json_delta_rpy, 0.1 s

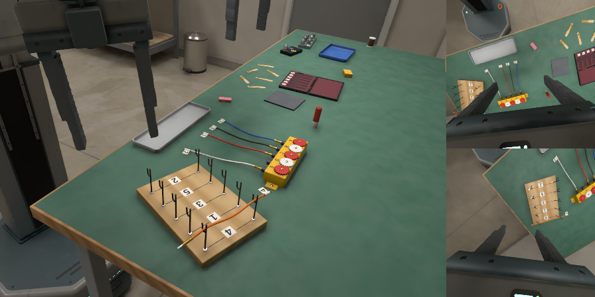R 692 -152 1103, 12 4 -99, 60 79 10, 82. L 564 353 1121, 0 0 -100, 0 100 0, 128. Camera 1014 -377 1344, -46 68 -57, 80 60 7

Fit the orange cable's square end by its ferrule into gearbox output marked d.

{"right": {"position": {"x": 3.6, "y": 3.8, "z": -6.6}, "rotation": {"roll": 0.5, "pitch": -0.6, "yaw": -3.9}, "grip": 0.59}, "left": {"position": {"x": -1.0, "y": 3.3, "z": -0.1}}}
